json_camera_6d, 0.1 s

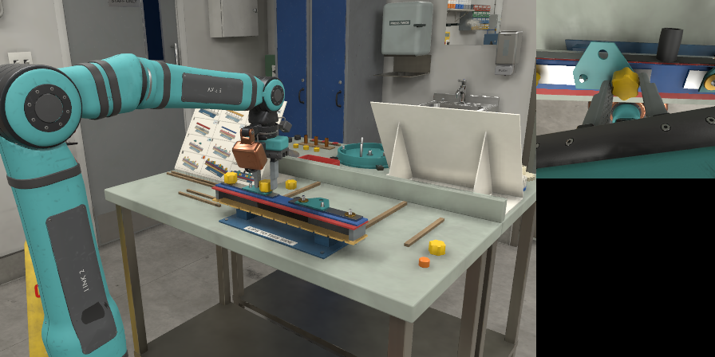R -6 12 1192, 3 96 29, 89 11 -44, 35. Base. Camera 477, -3 -95 -30
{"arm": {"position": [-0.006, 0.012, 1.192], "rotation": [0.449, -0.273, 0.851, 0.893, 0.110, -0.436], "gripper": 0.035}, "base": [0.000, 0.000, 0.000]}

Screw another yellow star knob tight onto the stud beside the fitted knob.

{"arm": {"position": [-0.007, 0.011, 1.192], "rotation": [0.463, -0.271, 0.844, 0.886, 0.114, -0.449], "gripper": 0.046}, "base": [0.000, 0.000, 0.000]}
